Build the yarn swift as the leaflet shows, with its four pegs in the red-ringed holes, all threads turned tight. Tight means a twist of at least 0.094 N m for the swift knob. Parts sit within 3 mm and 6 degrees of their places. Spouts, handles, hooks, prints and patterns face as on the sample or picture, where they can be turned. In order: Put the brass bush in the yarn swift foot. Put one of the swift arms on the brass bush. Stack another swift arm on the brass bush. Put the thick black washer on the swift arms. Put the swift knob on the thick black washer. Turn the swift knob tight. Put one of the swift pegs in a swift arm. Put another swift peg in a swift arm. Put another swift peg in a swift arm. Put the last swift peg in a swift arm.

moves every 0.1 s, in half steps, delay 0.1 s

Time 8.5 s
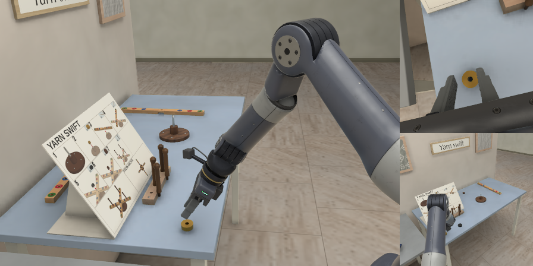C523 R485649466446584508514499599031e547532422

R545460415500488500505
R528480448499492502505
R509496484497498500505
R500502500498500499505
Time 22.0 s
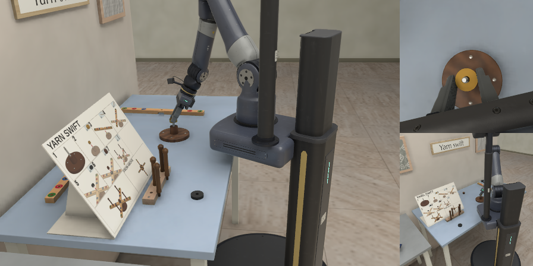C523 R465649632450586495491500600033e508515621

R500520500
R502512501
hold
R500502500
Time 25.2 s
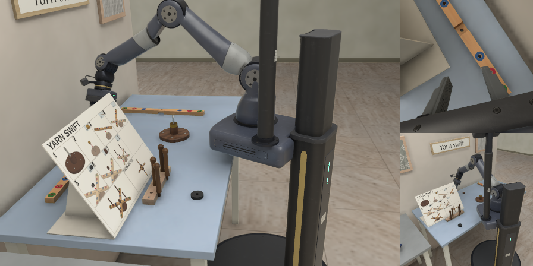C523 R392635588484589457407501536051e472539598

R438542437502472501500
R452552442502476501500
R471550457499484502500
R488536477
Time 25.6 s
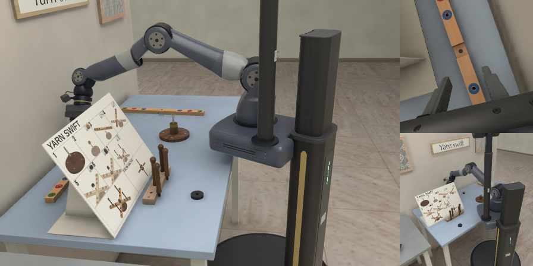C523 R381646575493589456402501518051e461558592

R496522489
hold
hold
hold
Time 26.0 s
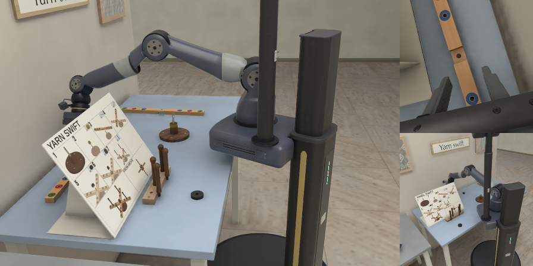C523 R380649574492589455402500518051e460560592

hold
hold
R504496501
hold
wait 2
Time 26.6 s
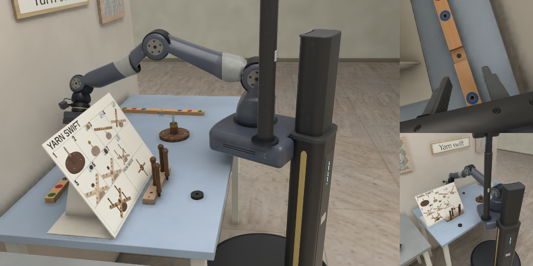C523 R380649574492589455402500518051e461560592

R505510494500496500500
R509522486502494501500
R511538481502492501500
R511548478500492500500
R507546482
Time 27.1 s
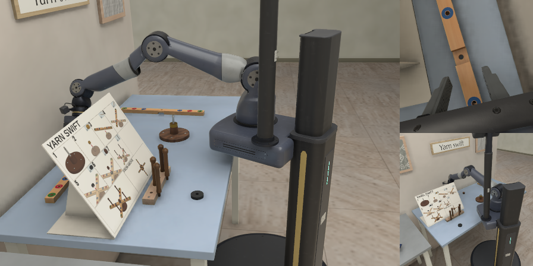C523 R381653571493589456401500514051e460562590

R503534487
R502526491
R501520493
R501510496
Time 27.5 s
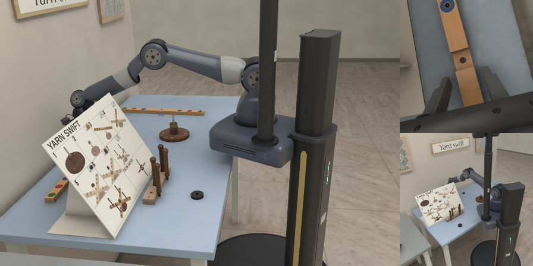C523 R382662568495589455401500512051e458568589

hold
hold
R503498503499500502460
R503498503500500500460
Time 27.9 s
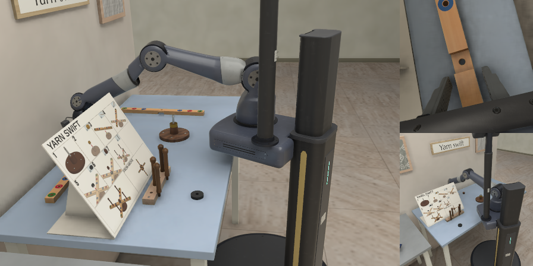C523 R381664568495589455401500512051e458569588

R503498500500500500460
R501498498500500500461
R503498500
hold
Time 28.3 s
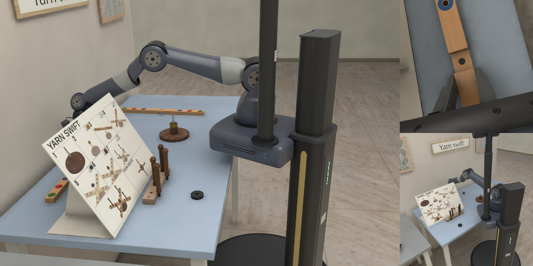C523 R381664568495589455401500512030e458569589

hold
hold
R503484500
R502470501
R500454506
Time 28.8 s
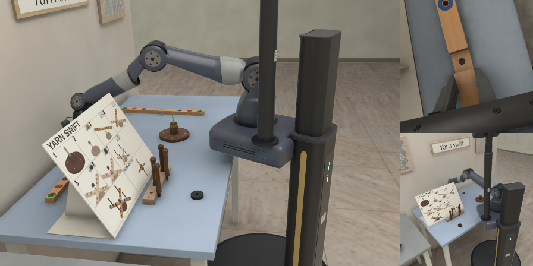C523 R381662568495589455401500513030e458567588

R503444515
R501434540
R501434564499502502500
R504436582499504502500
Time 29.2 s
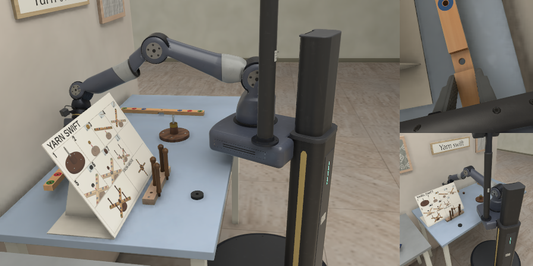C523 R381652572495589455401500512030e460562591

R506438592500506500500
R512442597
R518448596500504500500
R525450594500504500500
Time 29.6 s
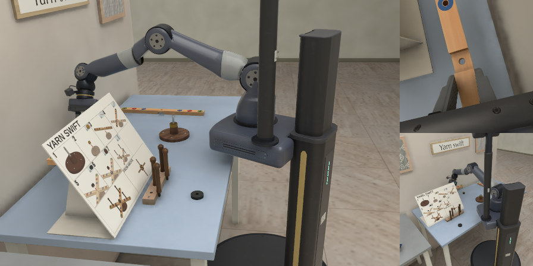C523 R383639591493589455401500516030e463556600

R532452592500504500500
R538454592500504500500
R545456593500504500500
R552460591500504500500
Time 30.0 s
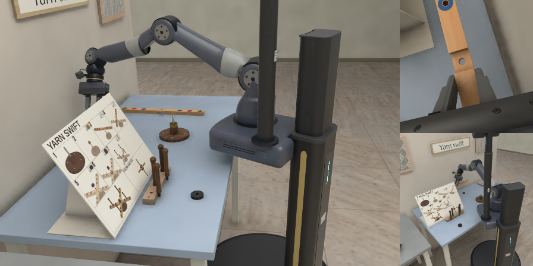C523 R389629612492589456402500519030e469550610

R557464587500504500500
R565468584500504500500
R572472582500504500500
R580476576500504500500
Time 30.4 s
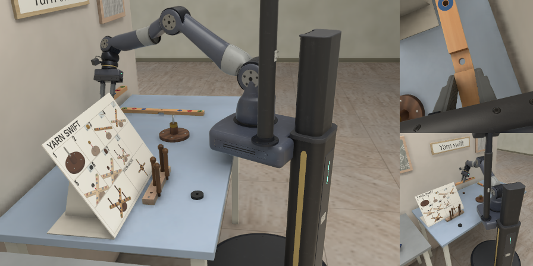C523 R401622631490589456402500522030e477542619

R584482565
R593488555
R599494544
R606500529
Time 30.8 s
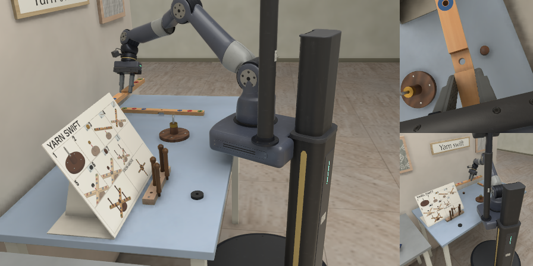C523 R419618646489589456403500523030e488533625

R608508515498498499500
R608516499500496500500
R604524486500494500500
R602530469
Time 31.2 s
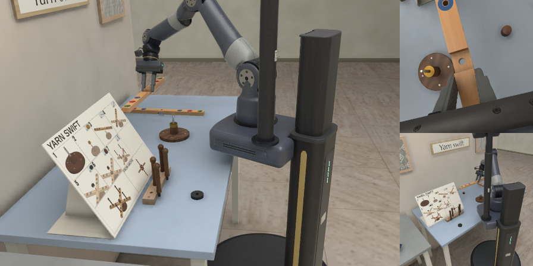C523 R442620650489589456403499522030e500523626

R593536461498496499500
R582540459498494499500
R565544463
R542540475500498500500
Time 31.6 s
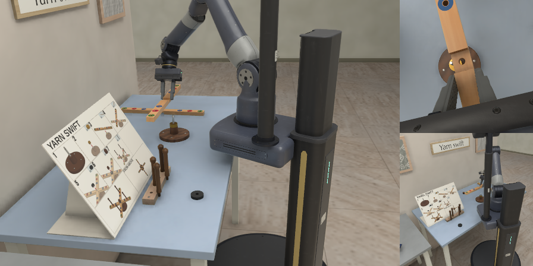C523 R462629642491589456402500518030e508517624

R517528489
R505514497
hold
hold
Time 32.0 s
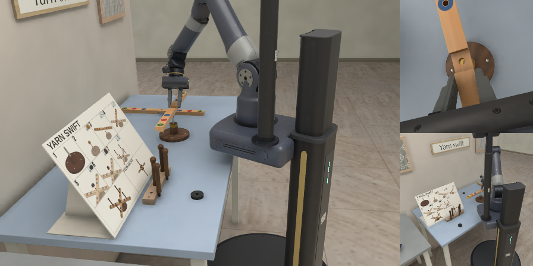C523 R468636638492589456402500518030e508518625

hold
hold
R501500498
hold
hold
R501498498
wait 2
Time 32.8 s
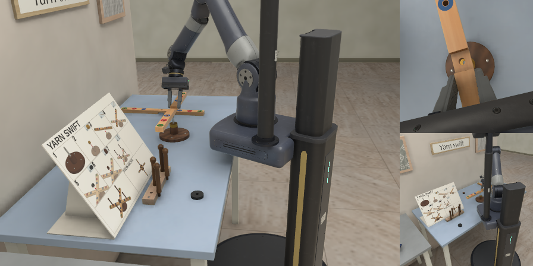C523 R467636638492589456402500518030e508518625

R500506500
R500514500
R501518498
R503522500
R503528500
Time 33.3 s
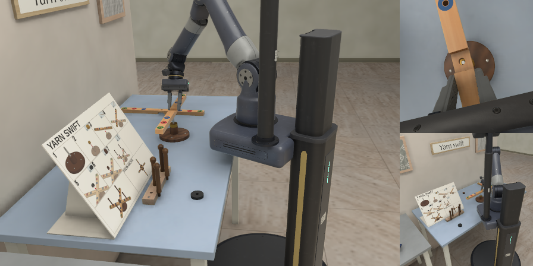C523 R467639638492589456402500517030e506519627

R500530500
R500530500
R503528500
R503520500
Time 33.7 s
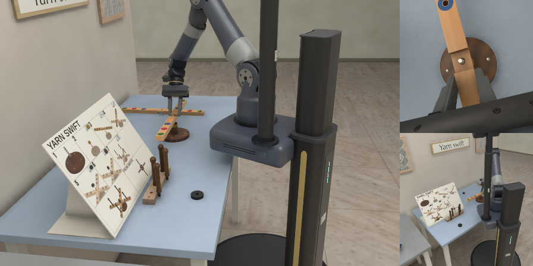C523 R467646638492589455402500517030e503523630

R501512498
R501504498
hold
R502500501
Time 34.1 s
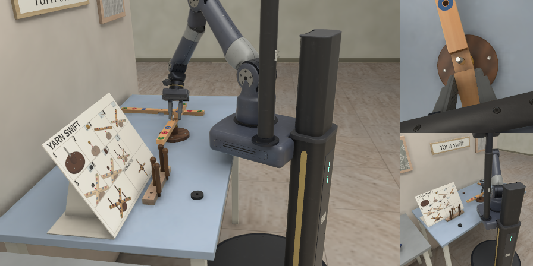C523 R467649638492589455402500518030e502525631

hold
R503502500500498500515
R501502498
hold
hold
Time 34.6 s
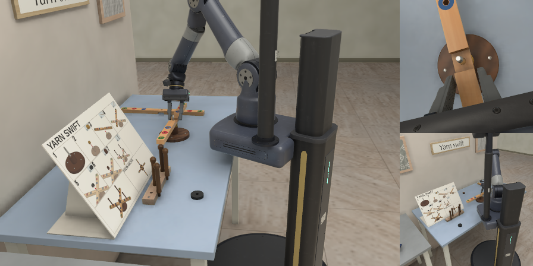C523 R467650638492589455401500517042e502526632

R502496501
R502486504
R502474507502502501530
R504456514
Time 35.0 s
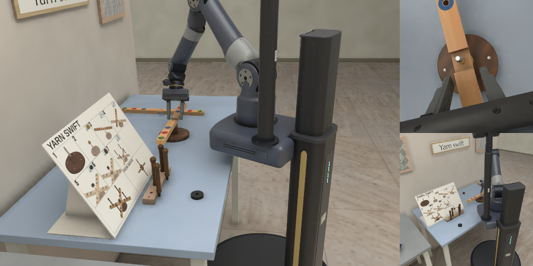C523 R467648639492589455401500517045e502525631

R505444522500504500500
R504448532498514499500
R504462542498524499500
R501474548497530500500
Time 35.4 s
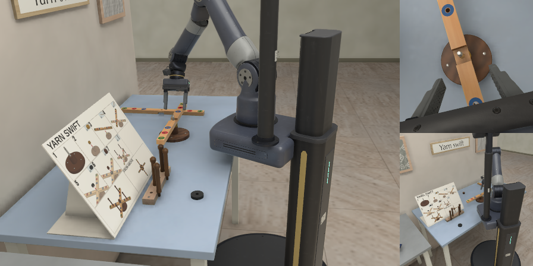C523 R468638644490589456403500522075e508520629

R499482551497534500500
R499488551496536499500
R499492551497536500500
R499494551497538500500
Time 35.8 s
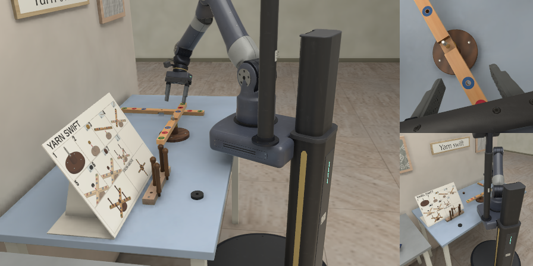C523 R468634655480588458411501546075e512520633

R498496548497538500500
R498498548497536500500
R498502548497536500500
R497504550499536502500
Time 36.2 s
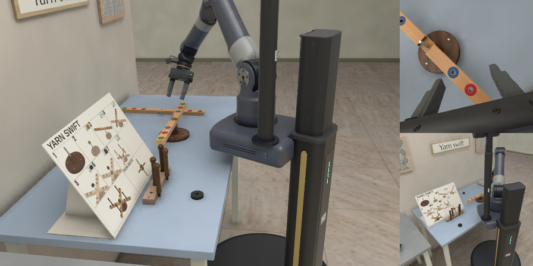C523 R467633666468587463427503569075e515522637

R497502550499536502500
R497504550499538502500
R496506549499536502500
R497508550499536502500
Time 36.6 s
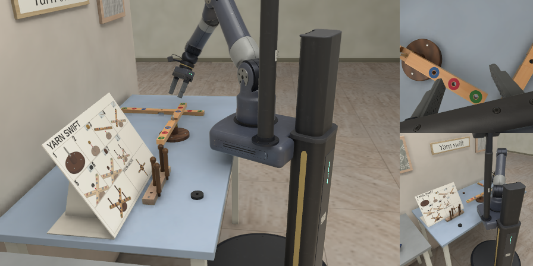C523 R466634677458586472449504586075e517524640

R498510548499536502500
R497512550497536503500
R496512551497536503500
R494514550499538502500
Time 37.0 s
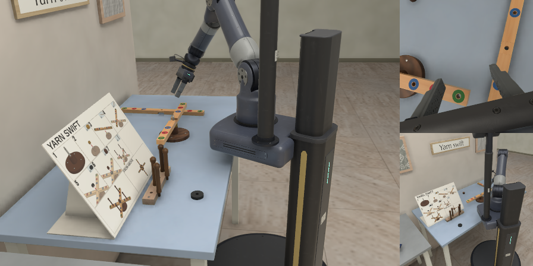C523 R465636688451585482474505596075e519527644

R494518547499538502500
R493522549500536503500
R492528550500536503500
R491536545500530503500
